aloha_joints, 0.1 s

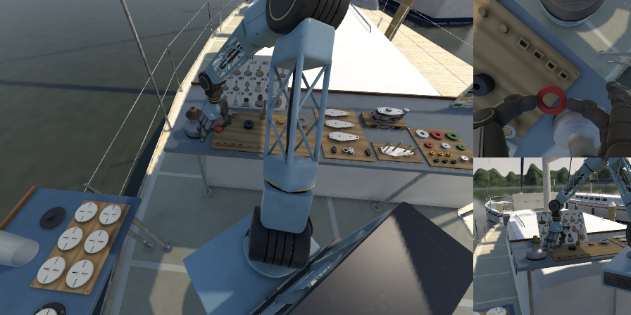R joints 44 34 37 111 -32 44 -73, 649 -166 81, 1 -3 -100, 8 100 -3, 47, tips 0 -37 159, 30 103 172, 0 33 160, -30 102 173. Torso joints 485. Base. Camera 2 161 770, 51 -34 -79, -56 -83 0
[0.768, 0.591, 0.647, 1.946, -0.555, 0.764, -1.283, 0.31, 0.000, -0.037, 0.159, 0.030, 0.103, 0.172, 0.000, 0.033, 0.160, -0.030, 0.102, 0.173, 0.485, 0.000, 0.000, 0.000]

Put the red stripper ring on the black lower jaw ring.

[0.719, 0.537, 0.676, 1.929, -0.513, 0.838, -1.247, 0.21, 0.000, -0.031, 0.157, 0.030, 0.099, 0.175, 0.000, 0.025, 0.157, -0.030, 0.097, 0.175, 0.485, 0.000, 0.000, 0.000]
